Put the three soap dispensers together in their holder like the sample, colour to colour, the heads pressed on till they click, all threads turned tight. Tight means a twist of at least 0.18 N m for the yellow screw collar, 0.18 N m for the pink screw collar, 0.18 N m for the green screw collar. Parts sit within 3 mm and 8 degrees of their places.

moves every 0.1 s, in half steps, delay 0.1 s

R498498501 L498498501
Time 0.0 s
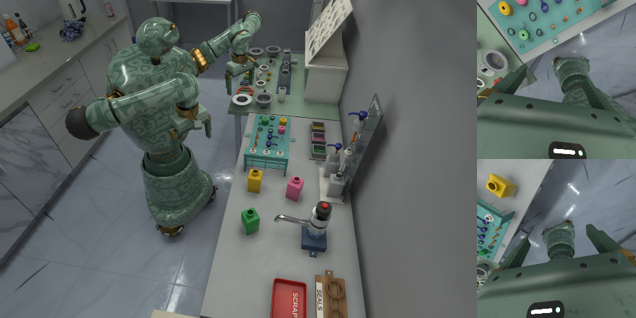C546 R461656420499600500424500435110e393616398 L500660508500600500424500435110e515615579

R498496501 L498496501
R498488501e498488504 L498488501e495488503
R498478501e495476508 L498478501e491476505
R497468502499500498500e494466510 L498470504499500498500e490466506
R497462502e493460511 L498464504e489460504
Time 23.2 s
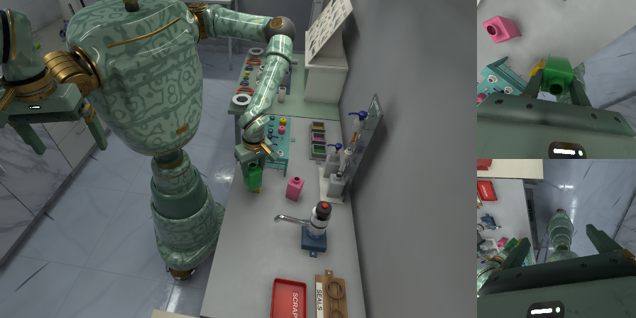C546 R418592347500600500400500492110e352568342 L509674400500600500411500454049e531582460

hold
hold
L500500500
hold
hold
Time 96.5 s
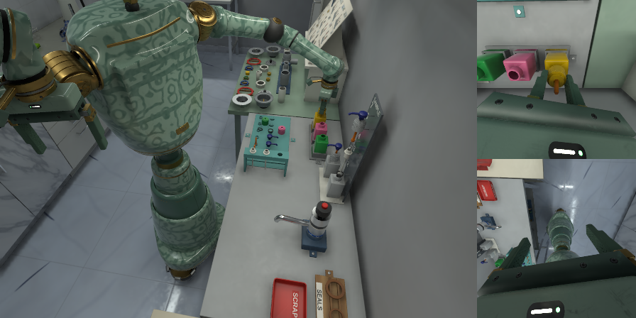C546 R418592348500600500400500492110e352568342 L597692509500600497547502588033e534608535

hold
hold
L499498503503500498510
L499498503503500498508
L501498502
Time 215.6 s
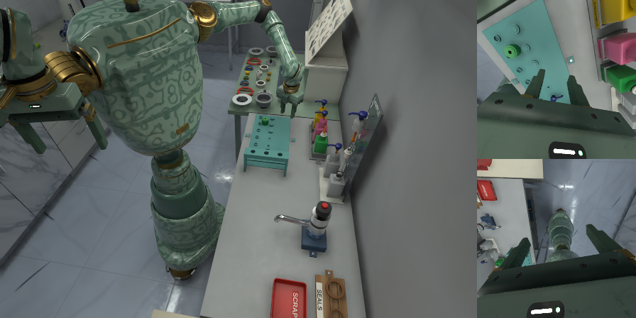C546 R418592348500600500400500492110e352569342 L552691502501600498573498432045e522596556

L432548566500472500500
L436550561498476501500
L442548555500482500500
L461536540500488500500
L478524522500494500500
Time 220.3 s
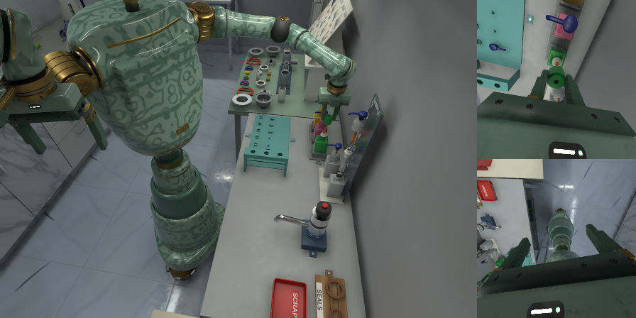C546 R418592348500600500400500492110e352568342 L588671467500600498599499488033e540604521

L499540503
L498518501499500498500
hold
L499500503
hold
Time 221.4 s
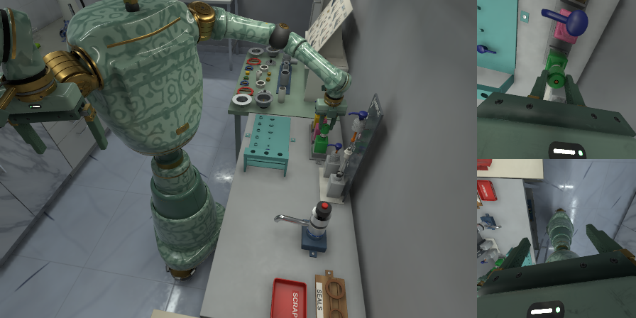C546 R418592348500600500400500492110e352568342 L589684468501600498599499490033e539608519

L500506500
L498504501
hold
hold
hold
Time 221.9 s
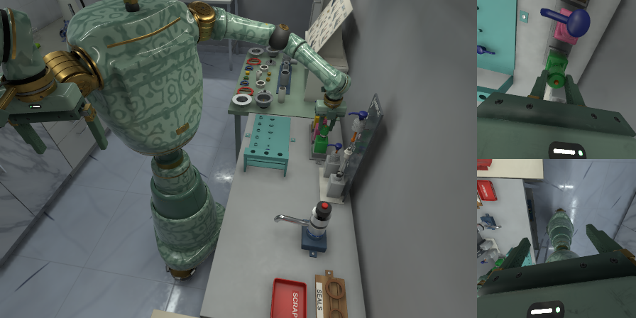C546 R418592348500600500400500492110e352568342 L589685468501600498599499490033e539609519

L500504500
L500508500
L500510500
L498508501
L498506501
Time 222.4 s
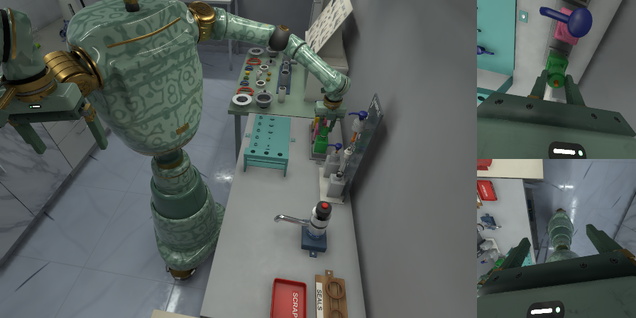C546 R418592348500600500400500492110e352568342 L589686468501600498599499490033e539610518

L500504500
L499506498
L499506498
L500504500
hold
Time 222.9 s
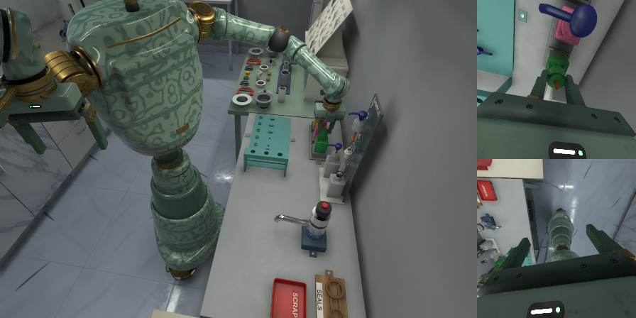C546 R418592348500600500400500492110e352568342 L589689468501600498599499490033e539611517

hold
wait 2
L498508501
L498514501500508500500
L500510500500544500500
L500502500501584502500
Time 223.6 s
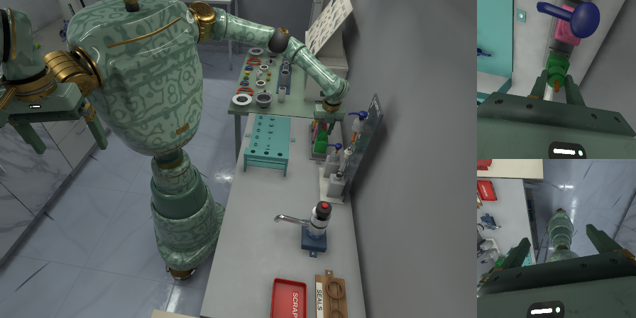C546 R418592348500600500400500492110e352568342 L589691468501600498599498487033e539612517

L498502501501602502500
L498502501500604500500e500500500
L498502501500606500500
L498502501503606501500
L498502501503604501500
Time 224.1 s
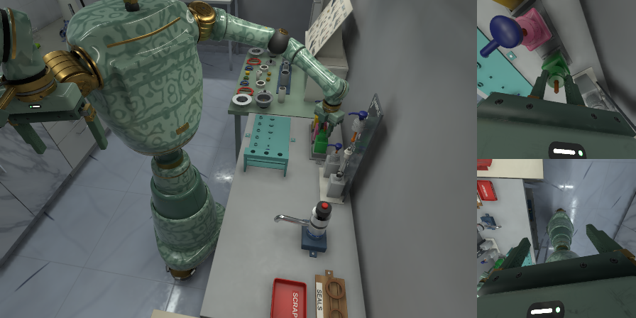C546 R418592348500600500400500492110e352568342 L589691467502600498550497414033e538612517

L498502504503604501500
L498502504503606501500
L498502504503606501500
L498502504503604501500
L499502503503604501500
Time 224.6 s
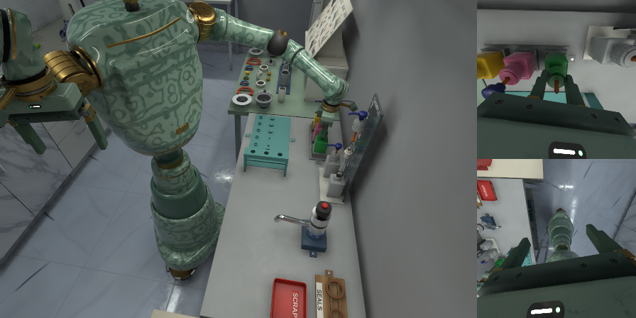C546 R418592348500600500400500492110e352568342 L589691467501600497454498411033e538614517

L499502503503604501500e502500496
L499502503503604501500
L499502503502606499500
L499502503502606499500
L499502503502604499500
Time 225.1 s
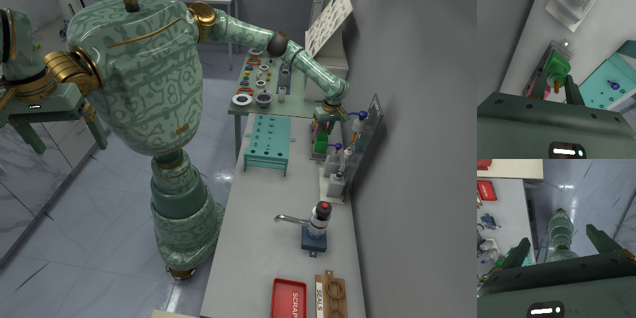C546 R418592348500600500400500492110e352569342 L588691467501600498400500491033e537615517

L501502502502604499500
L501502502502606499500
L501502502502606499500
L501502502501604497500e501498502
L501502502501604497500
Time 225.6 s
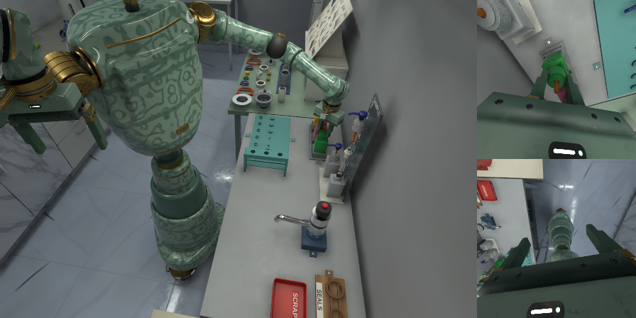C546 R418592348500600500400500492110e352569342 L588691467500600498439501579033e537617516

L501502502500606500500
L501502502500606500500
L500502500500604500500
L500502500500604500500
L500502500500606500500
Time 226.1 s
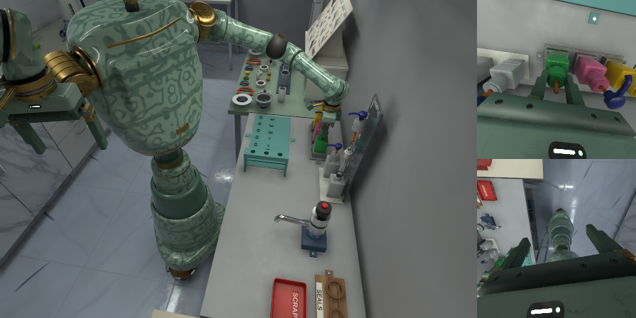C546 R418592348500600500400500492110e352568342 L588691468501600498534501594033e537617516

L500502500500598500500
L500502500500560500500
L498502501500520500500
hold
hold
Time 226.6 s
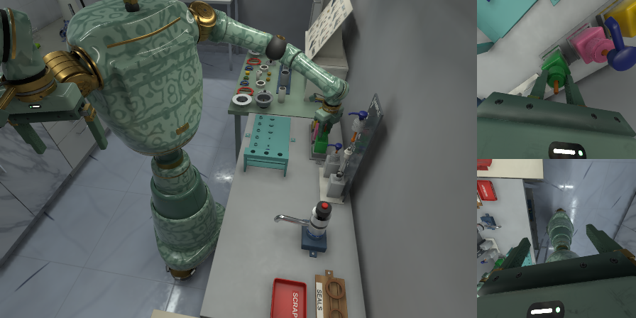C546 R418592348500600500400500492110e352568342 L589691468501600498585500552033e536618517

L500502500500500500510
L500502500500500500509
hold
hold
L498498501500492500500
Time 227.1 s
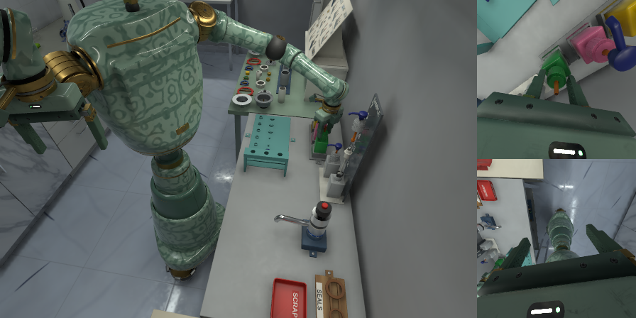C546 R418592348500600500400500492110e352568342 L589692468501600498585500552042e536618516

L498498501500458500500
L500498500500422500500e503492498
L500498500500406500500
L501500502500402500500
L500500500500402500500
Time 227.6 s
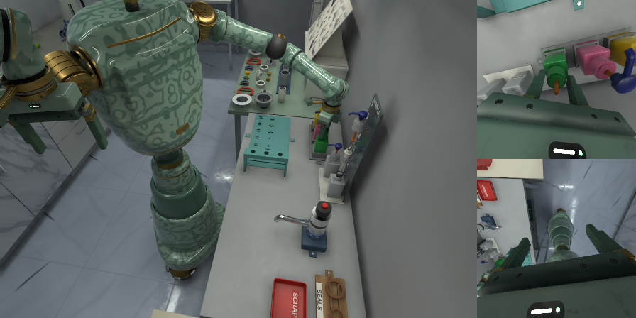C546 R418592348500600500400500492110e352568342 L588692468501600499550501587042e537617516

L500498500499402498500
L500498500499402498500
L498498501498402501500
L498498501498404501500
L500500500500404500500e504490500
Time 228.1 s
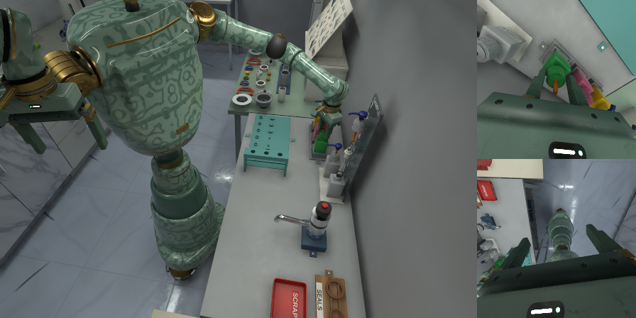C546 R418592348500600500400500492110e352568342 L589691468501600498459502591042e537617516

L500500500500402500500
L500498500500402500500
L498498501500402500500
L498500501498402501500
L500500500497404499500
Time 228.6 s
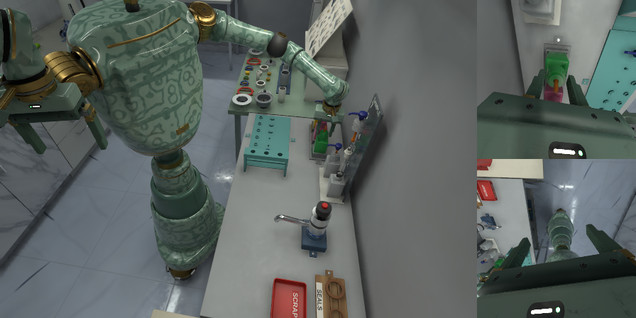C546 R418592348500600500400500492110e352569342 L589691468501600499402501521042e537615516

L500498500500404500500
L498498501500402500500
L498500501500402500500
L500500500500404500500
L500498500500412500500e503490498
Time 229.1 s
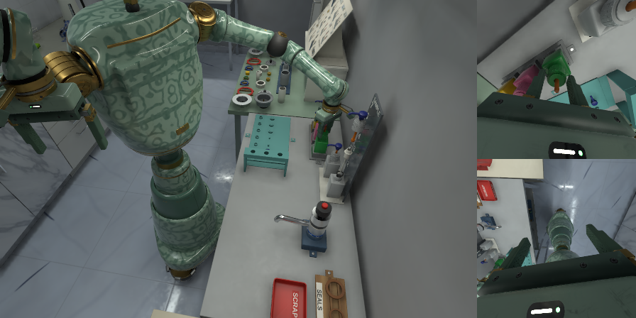C546 R418592348500600500400500492110e352569342 L589691468501600498425500434042e538615517

L500498500500444500500
L500498500499480498500
hold
L499500503500500500500
hold
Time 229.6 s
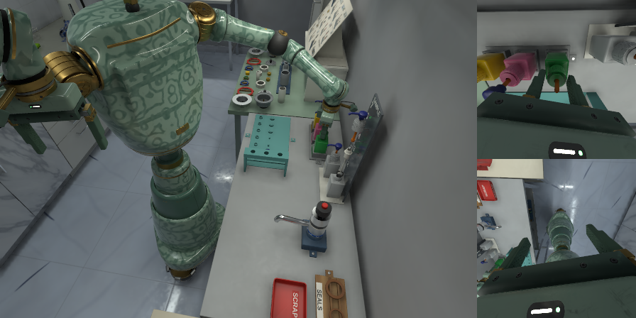C546 R418592348500600500400500492110e352569342 L589691467502600498460499408042e538614517

L500500500500500500482
hold
hold
hold
L498498501500522500500
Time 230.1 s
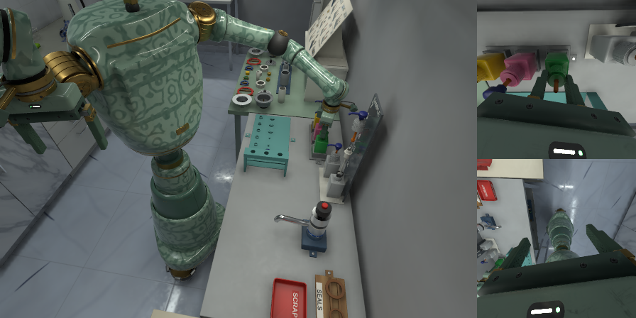C546 R418592348500600500400500492110e352569342 L589691468501600499460499408033e538614517

L498498501500562500500
L500500500501590502500
L500500500501598502500
L497500499501598502500
L497500499501598502500
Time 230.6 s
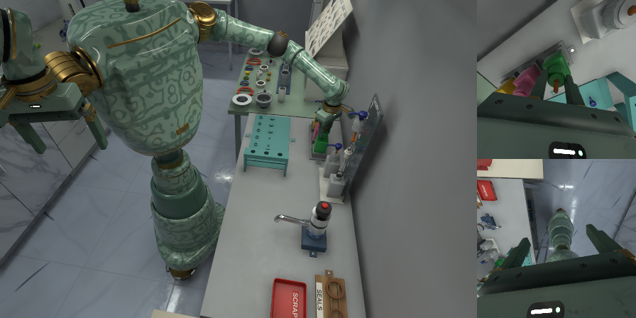C546 R418592348500600500400500492110e352569342 L589691468501600498416500446033e538615517

L498500501501598502500
L498500501501598502500
L498500501501598502500
L498498501501598502500e499498498
L497500502503598501500
